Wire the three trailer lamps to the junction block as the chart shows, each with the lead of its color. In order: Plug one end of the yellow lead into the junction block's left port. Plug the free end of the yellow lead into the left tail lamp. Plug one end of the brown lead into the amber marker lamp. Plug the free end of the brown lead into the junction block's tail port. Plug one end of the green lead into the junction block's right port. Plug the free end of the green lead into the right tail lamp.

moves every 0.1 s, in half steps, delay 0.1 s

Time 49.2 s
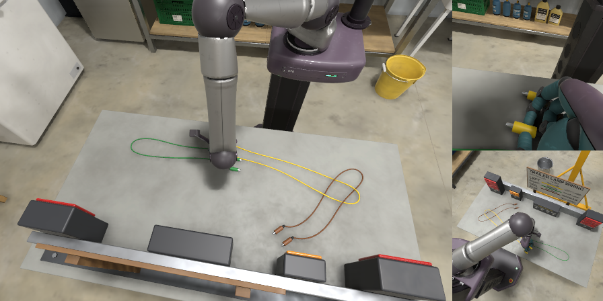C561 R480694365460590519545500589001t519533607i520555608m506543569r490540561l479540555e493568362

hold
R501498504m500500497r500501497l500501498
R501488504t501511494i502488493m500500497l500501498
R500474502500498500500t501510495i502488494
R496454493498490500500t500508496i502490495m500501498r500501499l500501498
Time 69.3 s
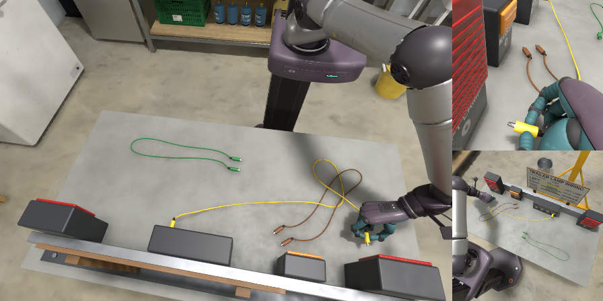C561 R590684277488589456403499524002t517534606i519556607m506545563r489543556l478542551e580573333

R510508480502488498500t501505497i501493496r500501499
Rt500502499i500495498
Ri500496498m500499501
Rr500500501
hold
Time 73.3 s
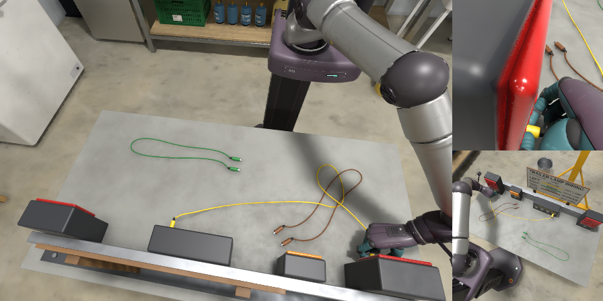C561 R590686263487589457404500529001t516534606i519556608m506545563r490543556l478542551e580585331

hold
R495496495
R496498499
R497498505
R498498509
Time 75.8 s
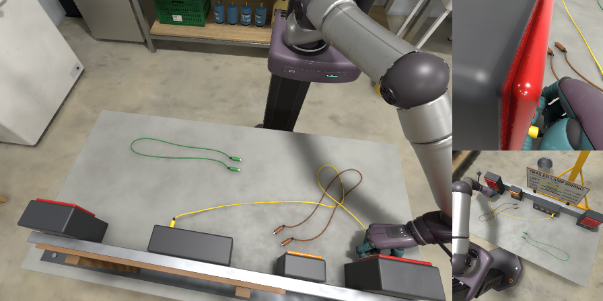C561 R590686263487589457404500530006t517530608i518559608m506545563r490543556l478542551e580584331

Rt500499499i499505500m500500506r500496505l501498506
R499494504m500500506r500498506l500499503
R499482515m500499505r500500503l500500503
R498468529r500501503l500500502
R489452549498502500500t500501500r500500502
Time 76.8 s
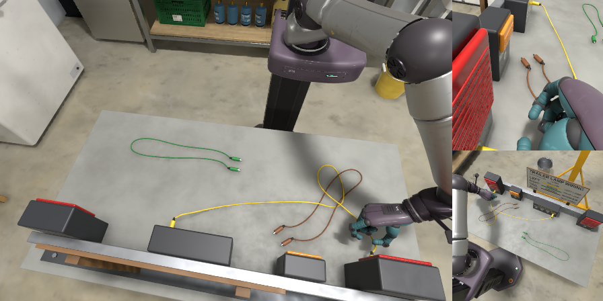C561 R585676277483587454406500534013t517527607i517567607m506543574r490541565l478540559e576569334

R402494581489522504500
R391504559491526504500l501500500
R383516526495526503500
R382526499498526500500
R389532475502524500500
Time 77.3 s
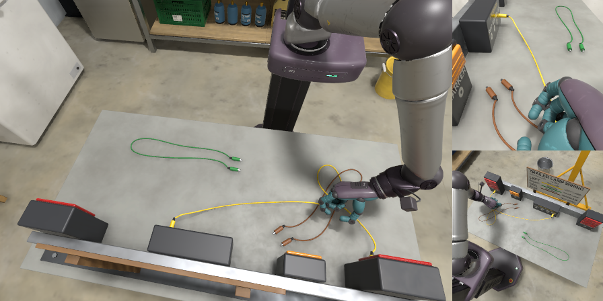C561 R565675291473583451412500548013t517527607i517567607m506543574r490541566l479539559e569560336

R401532465502522498500
R417530462504518499500
R432524467502514498500
R452518473502510500500
R466512482
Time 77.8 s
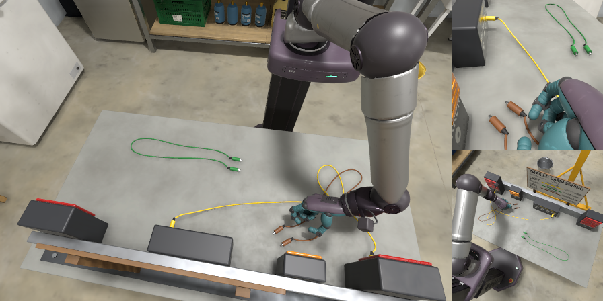C561 R546681285467584456420500560013t517527607i517567607m506543574r490541566l479539559e559567332

R480506492500504500500
R489502498
hold
hold
R498500500
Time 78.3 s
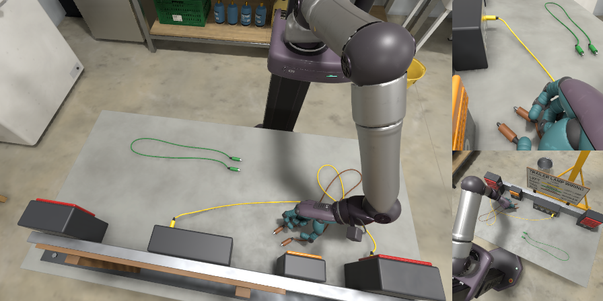C561 R541683282466584458422500563013t517527607i517567607m506543574r490541566l479539559e557570331

R497504495504498497500
R493510485507498495500
R487518474510496490500
R483526469514496487500
R484530471512496489500
R485530476511496492500
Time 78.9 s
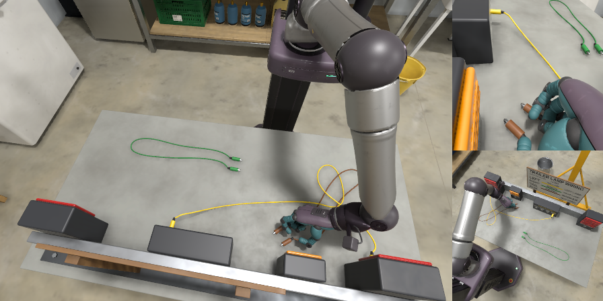C561 R540686279470587461421500562013t517527607i517567607m506543574r490541566l479539559e554573330

R489526488
R493520493
R494516501
R495516503
R495514505
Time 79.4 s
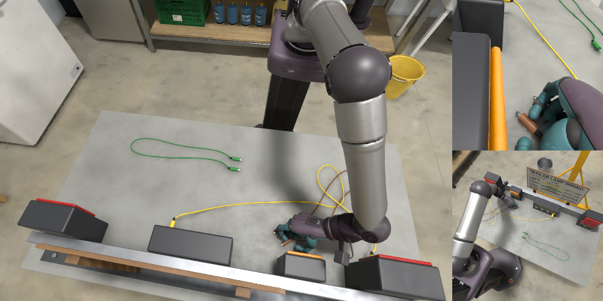C561 R538692275474590465420500560013t517527607i517567607m506543574r490541566l479539559e552578329

R495512505
R493508505
R493506505
hold
hold
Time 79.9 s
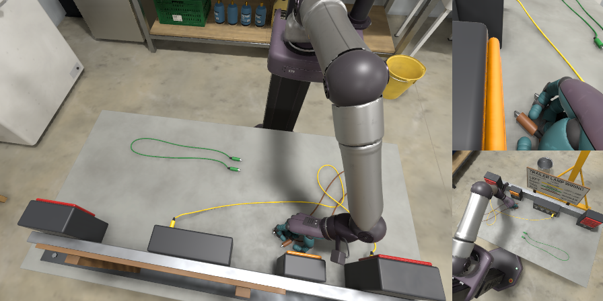C561 R537694276474590465420500560013t517527607i517567607m506543574r490541566l479539559e551580328

hold
Rr500499500
R495500505t500505500i501495500
R493500505
R491500506
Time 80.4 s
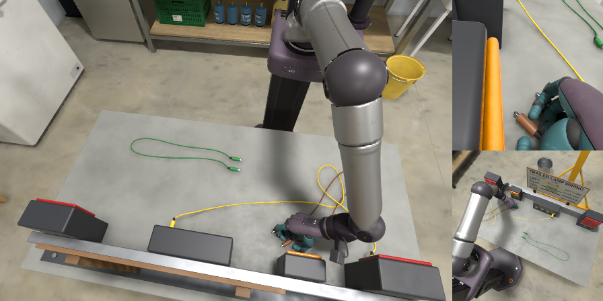C561 R537694276474590465420500560010t518529607i518565608m506543574r490540566l479539559e551580328

Ri500495500
Ri500495500
Rt499497500
Rt500500499i500498499
Rt500506497i501494497m500500498r500501498l500500498
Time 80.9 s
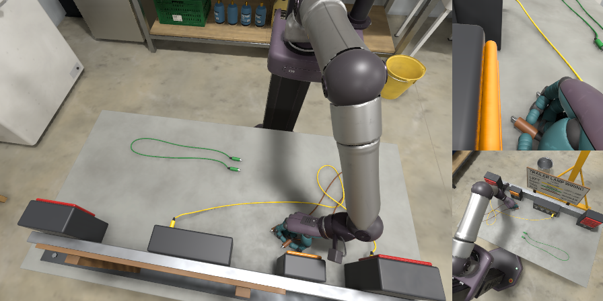C561 R536694277474590465420500560005t518531606i518559608m506543574r490540566l479539559e551580329

Rt501512495i502491495m500500497r500500497
Rt501512495i502490495m500500497l501500497
Rt501507498i501493497m500500497r500500497
Rm500500497r500500497l501501498
R498492502t501503499i501496498m500500497l500500498
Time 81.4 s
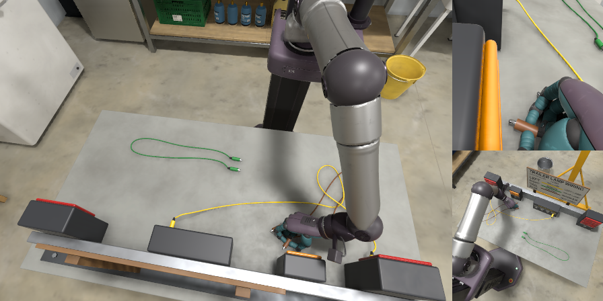C561 R536694277474590465420500560000t517535605i518557607m507543570r490540562l479539556e551580329

R498480502m500500497r500500497l500500498
R499462506498498500500i501495498m500500497l500500498e504466507
R502444512496494501500m500500497r500501497l500501498e505442515
R512436530491482504500m500500497l500501498
R524440556483466507500m500501498
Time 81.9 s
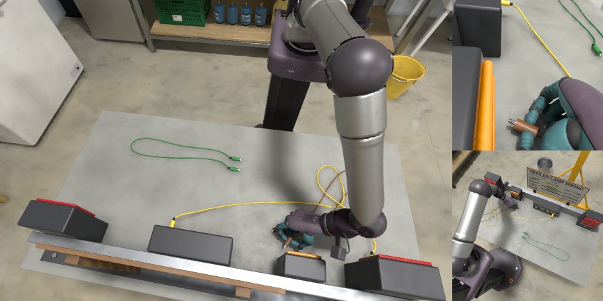C561 R536688277474590464419500559001t517535606i519557608m507543566r490540559l479540553e551575330

R531458561484450509500r500501499l500501499
R530480549489440506500
R521502514500446502500r500502499
R510516478512456498500t501505498i501494497m500501499
R500520457516472497500t501504499i501495498r499501499
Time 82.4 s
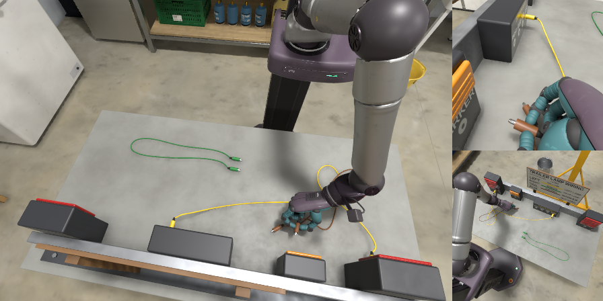C561 R542683285486586451404500528001t517535606i519557608m507544564r490542557l478541552e557560335

R495516456515482495500t501503499i501496498
R496510472511490496500t500503499m500500501
R497504486
R497500496
hold
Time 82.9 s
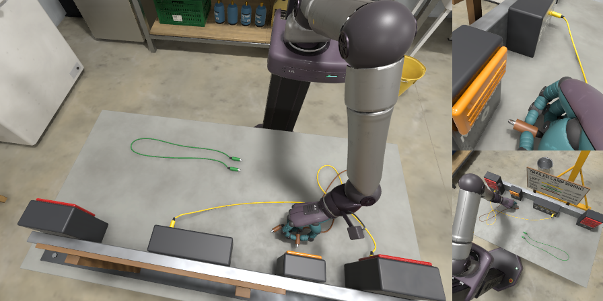C561 R542686278493590457402500517002t517534606i519557608m507545564r490542557l478541552e554563334

hold
R496498493
R496498482500500500500
R494498473502500500500
R496500472
R495498475502498500500
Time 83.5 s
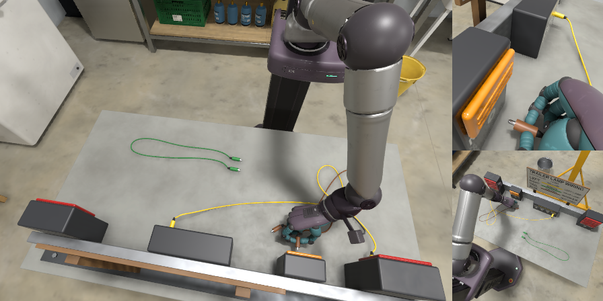C561 R542686275493590457402500517002t517534606i519557608m507545564r490542557l478541552e553564333

R496498480
R495498485
R496498489500500500500
R496498491
R496498493
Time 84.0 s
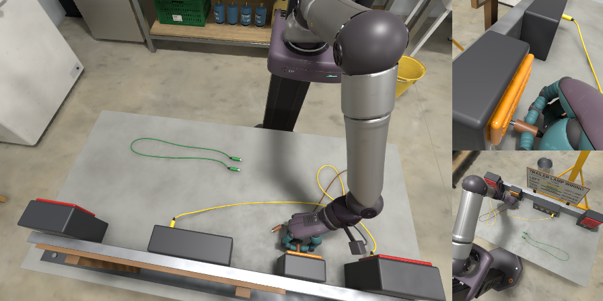C561 R541686271493591458401500517002t517534606i519557608m507545564r490542557l478541552e552566333

R497498495
R497498495
Rt502504498i500495497
Rt502505498i500494497m500500499
Rt502506497
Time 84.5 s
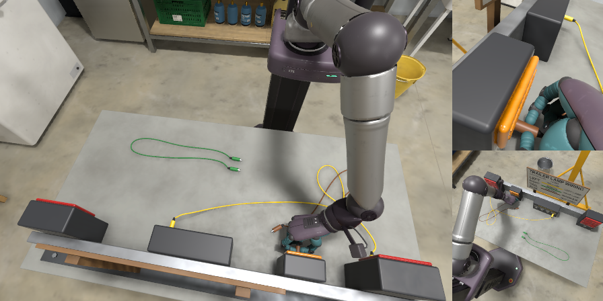C561 R541686270493591459401500517002t517534606i519557608m507545564r490542557l478541552e552566332

Rt502507497i501493497r500501499l500500499
Rt502508496i501492496
hold
R498498498t503512494i503488493l501500500
R497498496502502500500t503516491i503484490
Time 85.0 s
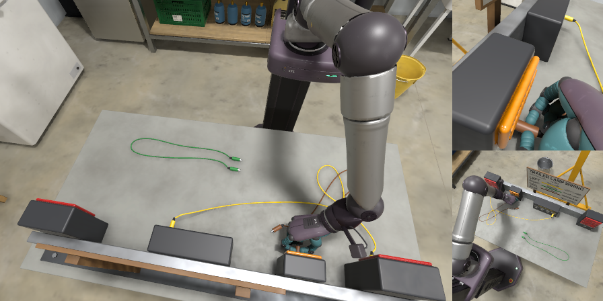C561 R541686270493591458401500517001t517535605i518557608m507545563r490543556l478541551e552566332

R498498492502504500500
R498496490502504500500t504517491i504483490
R498496488
R498496488i503483489
R497496486
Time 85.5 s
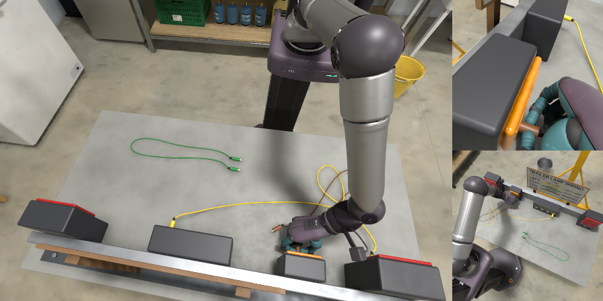C561 R541686269492591460402500519000t516535605i518557608m507545563r490543556l478542551e552567332

R497496484500500500500
R497496484
hold
R499496494
R498496498
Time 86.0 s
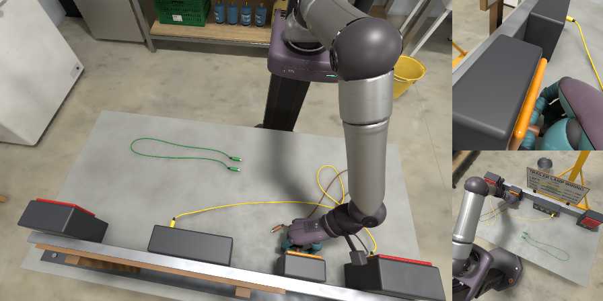C561 R541686268492591460402500519000t516536605i518557608m507545563r490543556l478542551e551568332

R499496504
R500498510
R500498510
R500498510
Rt503515492i503485491m500500499
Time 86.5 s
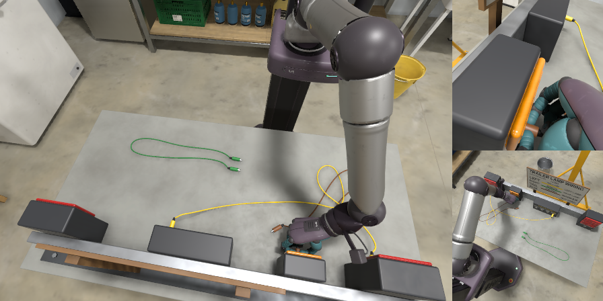C561 R541686268492591460402500519000t518535606i519557608m507545563r490543556l478542551e551568332

Rt503517490i504484489
hold
hold
R498498502
hold
hold
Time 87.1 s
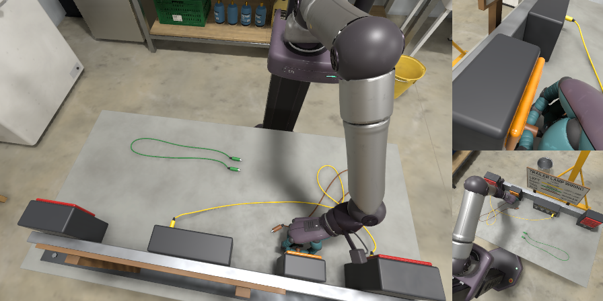C561 R541686268492591460402500519000t518535606i518557608m507545562r490543556l478542551e551567332

hold
R498498502
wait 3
Rt502512494i503488493
Rt501504498i501496498
Rt500499500i500501500
Rt500496500i499503500
Rt500494501i499506500m500500501
Rt500492501i499510499m500499505r500499502l501498503
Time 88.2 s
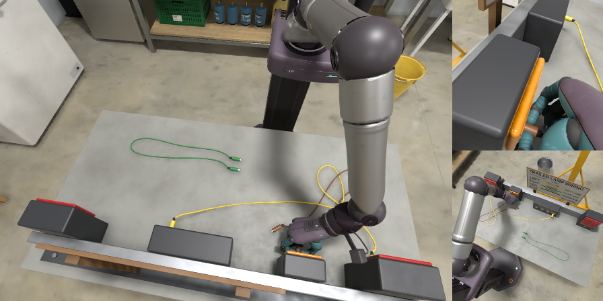C561 R541686268492591460402500519004t518533606i518559608m507545562r490543556l478542551e551568332

Rt500495500i499508499m500498507r500498506l501498505
Ri500504500m500499508r500498504l500499504
R499494504m500500506r500498506l500499502
R501480516t500501500i500499500m500500505r500499505l500500502
R502466530498506500500
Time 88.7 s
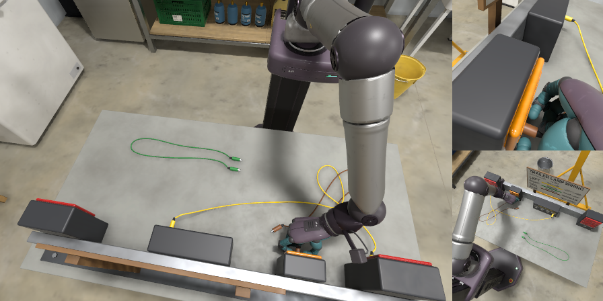C561 R541686269492591460402500519014t518527606i518567608m507543572r490540562l478539555e551568332

R501458547496522503500
R498462560493542504500r500500501l500500502
R495478564491562506500r500500501
R492496561487574509500
R491512555487578509500l501500501
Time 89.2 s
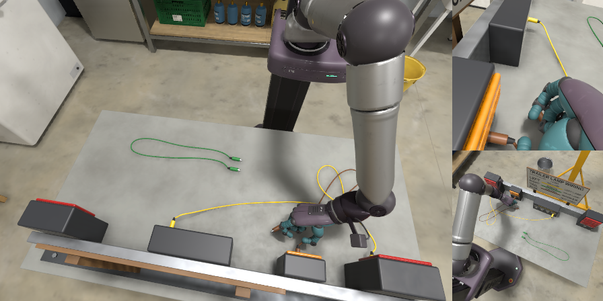C561 R540679278481589459409499541012t518528606i517567608m507543574r490540566l478539558e553562334

R489520549487574509500l501500501
R488520541489564506500
R491516535491552506500
R493510524495540505500
R493506518496528503500
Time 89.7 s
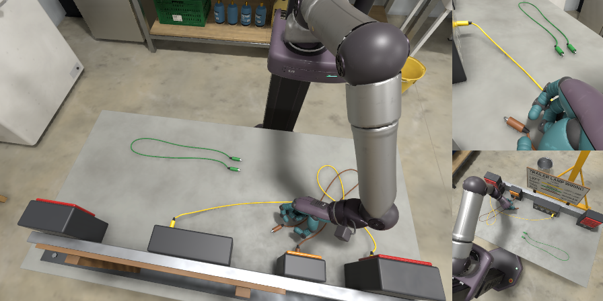C561 R538682287459585467437500578012t518528606i517567608m507543574r490540566l479539559e554570331

R496502511
hold
R499500504500502500500
hold
hold
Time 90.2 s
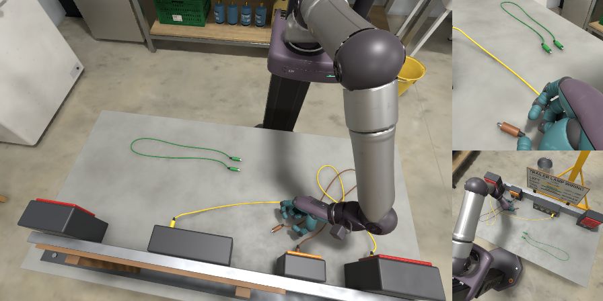C561 R537683289455584470445500583012t518528606i517567608m507543574r490540566l479539559e554572330

R496500501
R490504500501504496500
R482510500503508493500
R471520496506514489500
R464528495509516484500
R464532495509514484500
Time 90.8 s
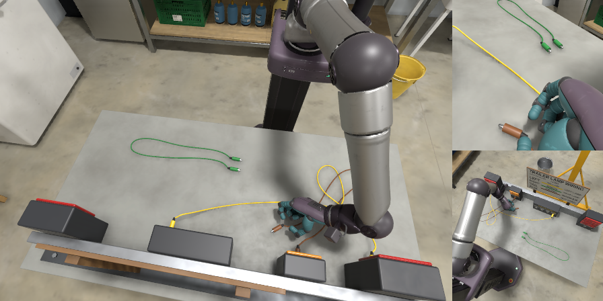C561 R535685288456586473448500585012t518528606i517567608m507543574r490540566l479539559e552574330

R471532496506510489500
R481526498503506493500
R492520500
R496518501
R496518503
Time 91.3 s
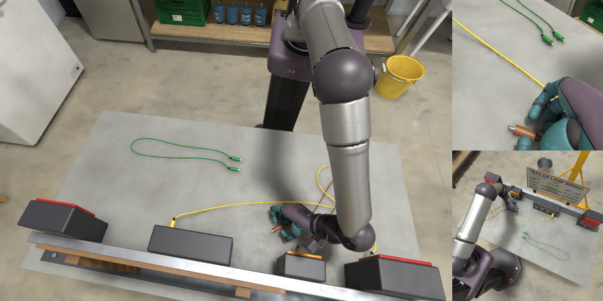C561 R530691287461590480454500589012t518528606i517567608m507543574r490540566l479539559e546580329

R496516501
R498514500
hold
hold
hold
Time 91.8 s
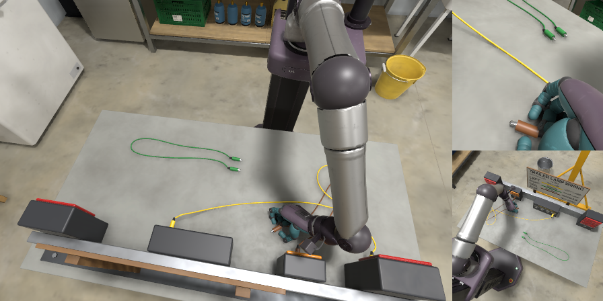C561 R530694287461590480454500589012t518528606i517567608m507543574r490540566l479539559e546583328

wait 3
R500502502
Ri500500501
hold
hold
Rt499505500i500495500
hold
Rt500504500
Ri501495500
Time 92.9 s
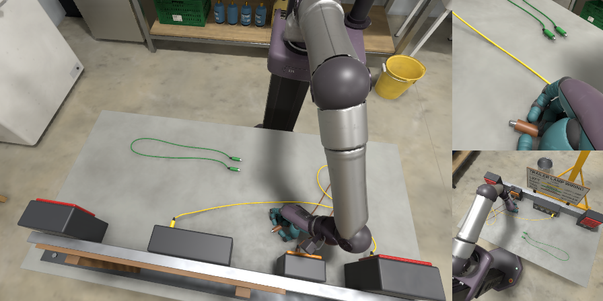C561 R530694287461590480454500589007t518531606i518563607m507543574r490540566l479539559e546583328

Rt500501500
Rt500498501i501496501
Rt499496501i500496501
Ri500496501
Rt500504499i500497499r500500499
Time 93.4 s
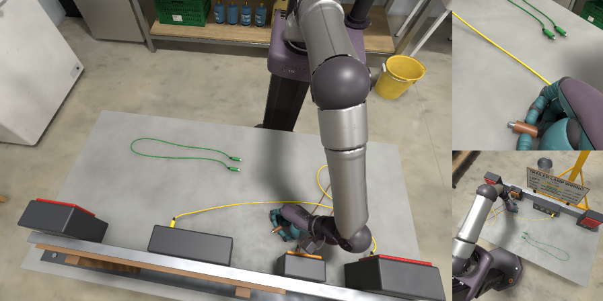C561 R530694287461590480454500589005t518530606i519557608m507543574r490540566l479539559e546583328

Rt501510497i501494496m500500497r500500497l500500498
R498500500t501514495i502492494
R498488502t501510496m500500497r500500497l501500497
R497476505t500510496m500500497r500500497
R489456506500496500500t500507497i500493497m500500497l501501498
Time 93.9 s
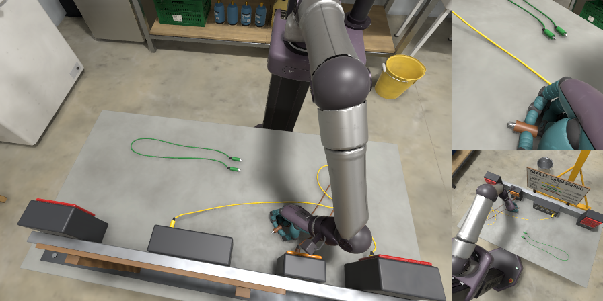C561 R530694287461590480454500589001t518534606i520556607m507543571r490540563l479539557e546583328

R478446513498492502500t500504498i499496498m500500497r500500497l500500498
R453442520496484503500t501502499m500500497r500500497l500500498e484426522
R429446533495474505500i501496498m500500497l500500498
R404454542493466507500m500500497r500501498l500501498
R387462549493458507500t500503498m500501498
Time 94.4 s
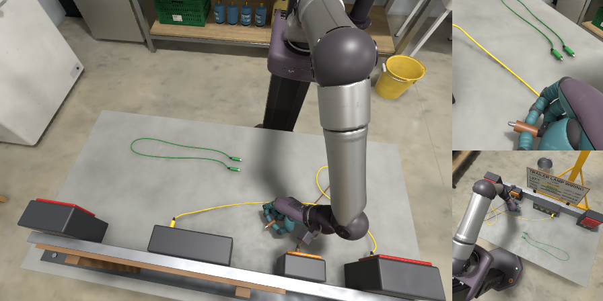C561 R522684290462589474445501584001t518534606i519557608m507543566r490540559l479540554e544571332

R378470553491456508500
R374476554491454508500r500501499l500501499
R372482552493452507500t500504498m500501499
R371486546495450507500t500505498i501494497r500501499l500501499
R369494537497450505500t500506497r499501499
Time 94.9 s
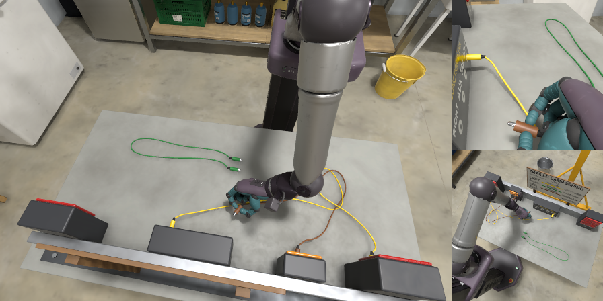C561 R498678299468585458422501562002t518534606i519557608m507545564r490541558l478541552e536556339

R369502526501448504500i501493496m500500499
R377516508506450501500t500507496i501492496r500501499l500500499
R388526492512452498500t501508496r500501499
R410532477515458495500t501509496i502491496
R431532469515466495500
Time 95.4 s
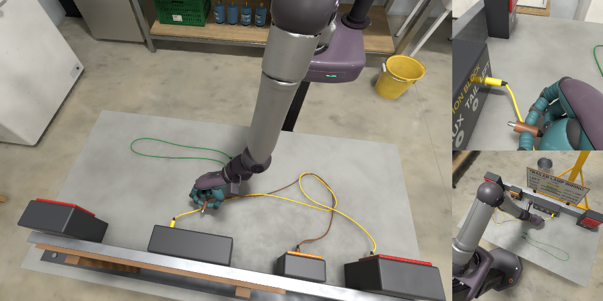C561 R474681301484586452405500532001t518534606i519556608m507545563r490543556l478542551e526555344

R451526471514476497500
R469520478510484498500
R481512487t501507497i501493496
Rt501505498i500495497
R496500499500498500500t500504498i499496497
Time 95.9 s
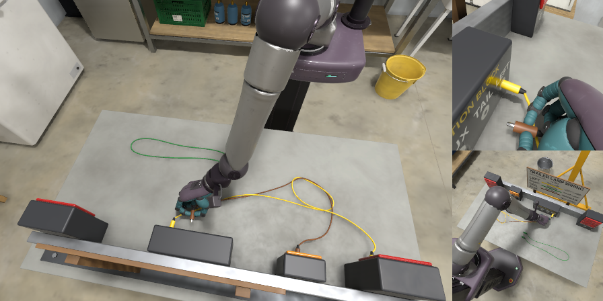C561 R465686297492590457402500518001t518534607i520556608m507545563r490543556l478542551e521560343

Rt500505498i499496498m500500501l501500501
Rr500500501
hold
hold
R498498492500506500500
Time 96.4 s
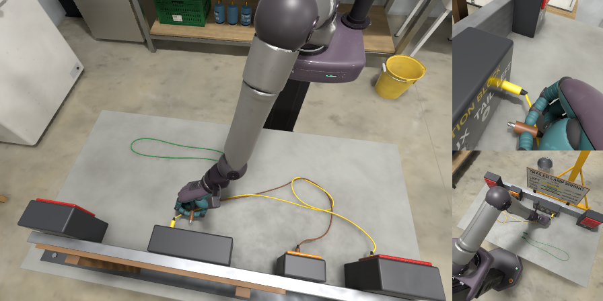C561 R465686296493590457401500517002t517534607i518556608m507545564r490543557l478542552e520561343

R498496482502510500500
R498496472504514499500
R500496469504514499500e527514480
R499498474e518514486
R498498480502506500500
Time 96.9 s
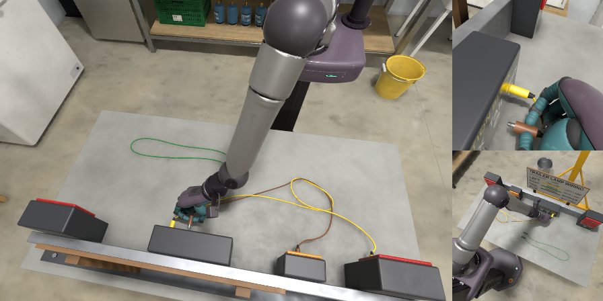C561 R465686292490591459403500524002t517534607i518556608m507545564r490543557l478542552e524562341

R497498486
R498498488
R498498490
R498498492
R497498495
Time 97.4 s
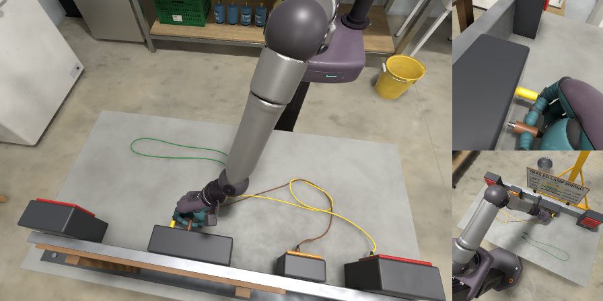C561 R464686289489591460403500526001t517534607i518556608m507545564r490543557l478542552e524564340

R497498495t501505498i501495497
Rt501506498i501494497
Rt502507497i502493496r500500499
Rt502508496i501492496m500500499
Rt503509496i502491495l500500499
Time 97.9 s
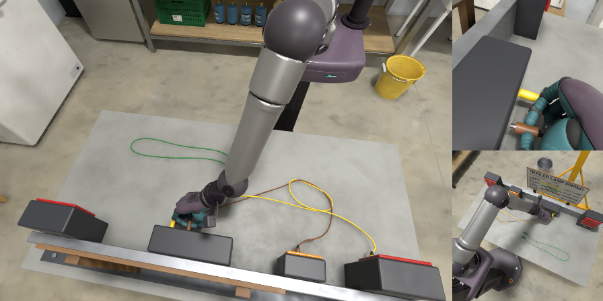C561 R464685288489591460403500526001t516534606i519556608m507545564r490543557l478542552e524564340

Rt503510496
hold
R502498498500502500500t503515493i502487492
R501498496502506500500t503518489i503483488
R503496493502508500500t503519489
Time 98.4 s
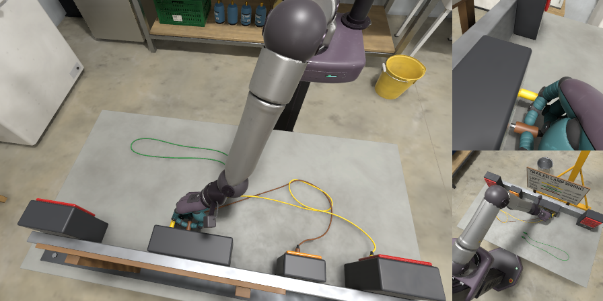C561 R464685288489591460404500526001t517535607i519556608m507545563r490543556l478542551e524564340

R500498492502508500500
R500498490502506500500
R497498486
R497496486
R497496484
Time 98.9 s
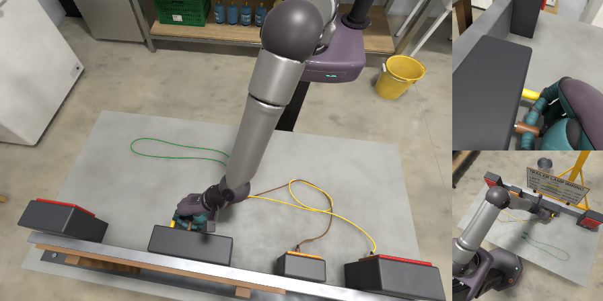C561 R464686287488592462405500531001t515535606i518557608m507545563r490543556l478542551e523565340

hold
hold
R499498494
R500498502
R501498506
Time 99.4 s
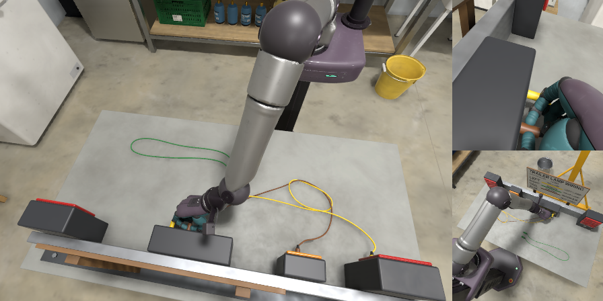C561 R464685286488592462405500531001t515535606i518556608m507545563r490543556l478542551e522565340

R502498512
R503498514
hold
hold
hold
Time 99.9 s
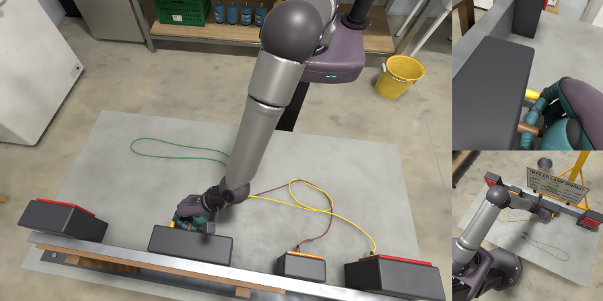C561 R464685287488592462405500530000t517535607i518556608m507545563r490543556l478542551e523565340

R501498504
hold
hold
hold
R500498502
hold
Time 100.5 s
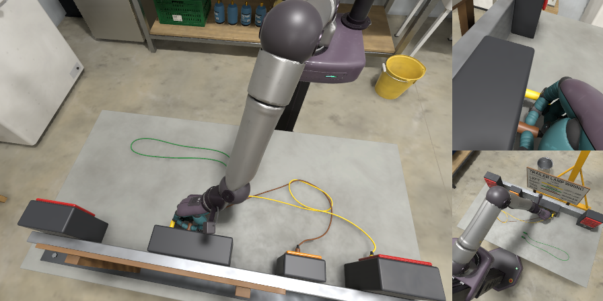C561 R464685287488592462405500531000t517535607i518556608m507545563r490543556l478542551e523565340

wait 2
Rt504517490i504483489
Rt502509496i502491496
Rt500499500i500500501
Rt500497500i500502500
Rt500495501i499505499
Rt500493499i499511498m500499503r500499502l500499502
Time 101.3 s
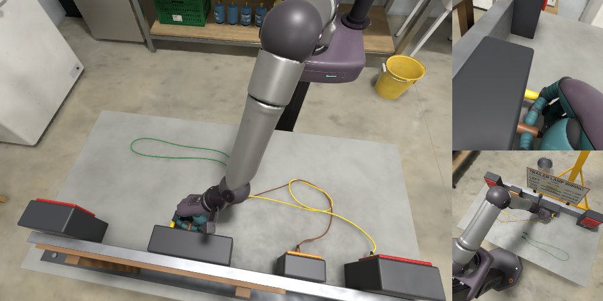C561 R464685287488592462405500531003t517534607i519557609m507545563r490543556l478542551e523565340

Rt500493501i498510499m500499507r500497504l500499503
Rt500497499i499506499m500498507r500498506l501497504
Ri500501500m500499507r500499504l501499505
R502490510i500499500m499500505
R502474522r500500502l500500503
